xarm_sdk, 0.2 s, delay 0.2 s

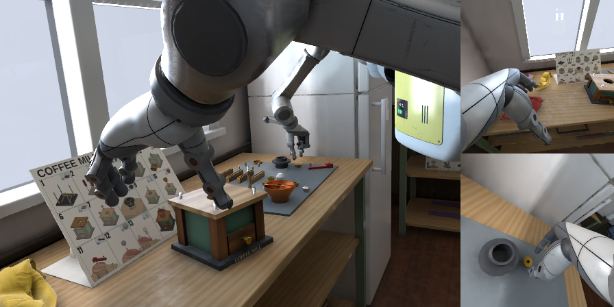R 242 -797 64, 0 0 -100, -70 -72 0, 19, tips 14 26 134, 17 76 136, 7 47 80, -11 44 71. L 582 417 343, -9 -50 -86, -94 33 -10, 104, tips 9 10 133, 25 -112 135, 6 -113 135, -11 -113 131. Base. Camera 514 845 473, 0 -97 -23, -100 2 -8
right.set_servo_cartesian([241.8, -797.5, 64.2, -179.9, 0.3, -44.3])
right.set_gripper_position(160)
right.move_thumb(14.4, 25.6, 134.3)
right.move_index(16.7, 75.6, 135.7)
right.move_middle(6.6, 47.0, 80.2)
right.move_ring(-10.7, 43.6, 71.4)
left.set_servo_cartesian([581.9, 416.8, 343.1, -173.6, -30.1, -112.9])
left.set_gripper_position(850)
left.move_thumb(8.8, 9.9, 133.1)
left.move_index(24.9, -112.5, 134.8)
left.move_middle(6.5, -112.6, 135.3)
left.move_ring(-11.3, -113.1, 131.3)
base.move(0.0, 0.0, 0.0)

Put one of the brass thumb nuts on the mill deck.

right.set_servo_cartesian([239.1, -804.4, 63.2, -180.1, -0.1, -45.2])
right.move_thumb(14.6, 25.1, 134.5)
right.move_index(16.7, 75.8, 135.9)
right.move_middle(6.5, 46.9, 79.9)
right.move_ring(-10.6, 43.6, 71.5)
left.set_servo_cartesian([582.1, 417.2, 342.8, -173.6, -30.2, -112.9])
base.move(0.0, 0.1, 0.0)
